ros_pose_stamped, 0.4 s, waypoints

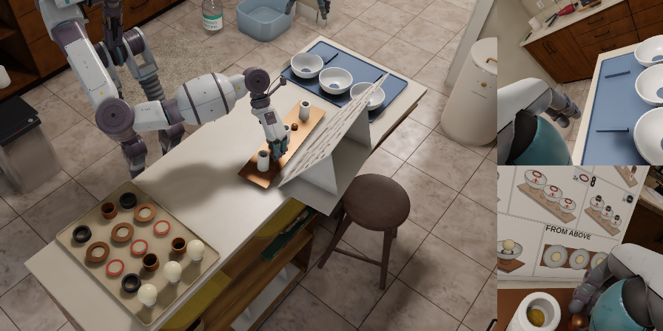R 758 157 42, -1 2 -100, 97 -26 -2, 17, tips 20 39 153, 34 77 154, 9 77 154. L 382 612 194, 0 0 -100, -70 -71 0, 119, tips 22 14 152, 34 -130 153, 9 -130 155. Camera 1557 -552 1267, -50 38 -78, 60 80 0
right_pose: {position: {x: 0.7580, y: 0.1566, z: 0.0424}, orientation: {x: -0.793, y: -0.609, z: -0.001, w: 0.011}}
right_gripper: {position: 0.0174}
right_thumb: {thumb_x: 0.0200, thumb_y: 0.0389, thumb_z: 0.1530}
right_index: {index_x: 0.0336, index_y: 0.0765, index_z: 0.1542}
right_middle: {middle_x: 0.0088, middle_y: 0.0770, middle_z: 0.1540}
left_pose: {position: {x: 0.3816, y: 0.6123, z: 0.1941}, orientation: {x: 0.925, y: -0.380, z: 0.003, w: 0.000}}
left_gripper: {position: 0.1190}
left_thumb: {thumb_x: 0.0219, thumb_y: 0.0135, thumb_z: 0.1516}
left_index: {index_x: 0.0339, index_y: -0.1301, index_z: 0.1534}
left_middle: {middle_x: 0.0087, middle_y: -0.1298, middle_z: 0.1548}

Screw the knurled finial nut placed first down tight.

right_pose: {position: {x: 0.7575, y: 0.1567, z: 0.0419}, orientation: {x: -0.565, y: -0.825, z: 0.001, w: 0.006}}
right_gripper: {position: 0.0195}
right_thumb: {thumb_x: 0.0212, thumb_y: 0.0381, thumb_z: 0.1526}
right_index: {index_x: 0.0335, index_y: 0.0789, index_z: 0.1541}
right_middle: {middle_x: 0.0088, middle_y: 0.0781, middle_z: 0.1540}
left_pose: {position: {x: 0.3821, y: 0.6119, z: 0.1941}, orientation: {x: 0.925, y: -0.381, z: 0.003, w: 0.001}}
left_thumb: {thumb_x: 0.0218, thumb_y: 0.0136, thumb_z: 0.1515}
left_index: {index_x: 0.0331, index_y: -0.1296, index_z: 0.1533}
left_middle: {middle_x: 0.0087, middle_y: -0.1299, middle_z: 0.1548}
